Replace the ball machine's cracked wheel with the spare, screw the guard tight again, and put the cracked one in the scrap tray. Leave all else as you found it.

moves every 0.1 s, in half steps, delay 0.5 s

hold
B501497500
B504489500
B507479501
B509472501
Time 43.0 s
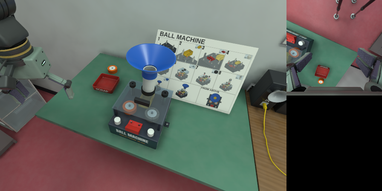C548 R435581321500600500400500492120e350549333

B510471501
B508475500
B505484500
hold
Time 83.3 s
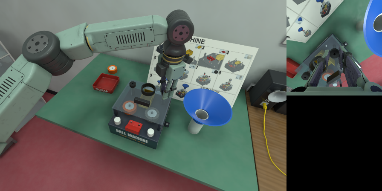C548 R526601350500600500556500417026e438558341

R502502501500382500500e500506503
R502502501500384500500
R502502501502384501500
R500500503502392501490
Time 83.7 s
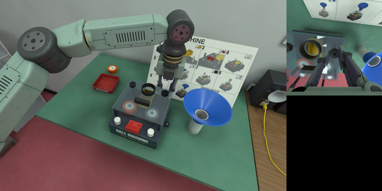C548 R526601350500600500599500488026e437555340

R500498503500430500500
R500496503500474500500
hold
R500496503
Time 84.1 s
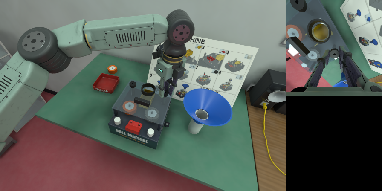C548 R526601350500600499573500568026e437555340

R500498503501500498500
hold
hold
R500480500502506501500
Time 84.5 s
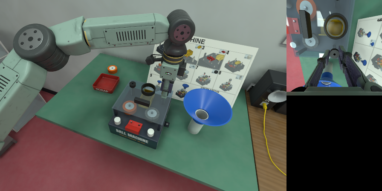C548 R526601350500600499529501596025e438552338

R500462497502518501500
R495446479500552500500
R493446455500588500500
R493454434500608500500e499506504
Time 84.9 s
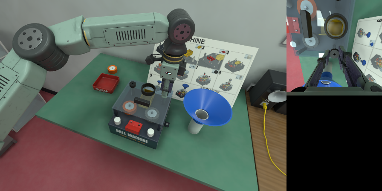C548 R526601350500600500529500596025e437552338

R498472420500610500500e507518507
R506494416499612502500e513518502
R510508414499612502500e521518498
R513524416499614502500
